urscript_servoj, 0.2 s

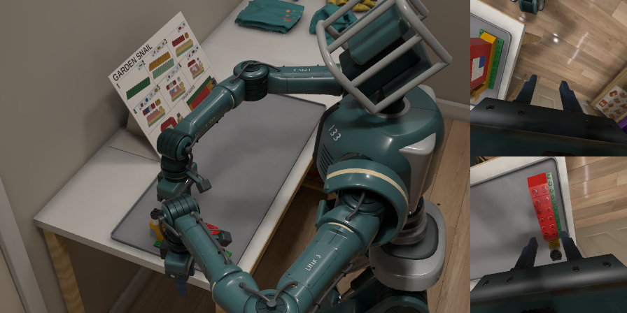R joints 89 -8 -90 65 -91 90 85, 461 112 132, 0 0 -100, 20 98 0, 46. L joints 95 73 -96 120 90 -88 -131, 381 315 140, 0 1 -100, -4 100 1, 46. Torso joints 355. Base. Camera 73 1073 1188, 19 -73 -65, -97 -25 -1
servoj([1.5452, -0.1326, -1.5684, 1.1419, -1.5947, 1.5699, 1.4805]) # right
rq_move(147) # right
servoj([1.6559, 1.2689, -1.6726, 2.0880, 1.5774, -1.5443, -2.2818]) # left
rq_move(149) # left
set_torso([0.355])
set_base([0.000, 0.000, 0.0000])

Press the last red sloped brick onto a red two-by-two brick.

servoj([1.5999, -0.0115, -1.5251, 1.3500, -1.5489, 1.6272, 1.5694]) # right
set_base([0.000, 0.000, -0.0001])
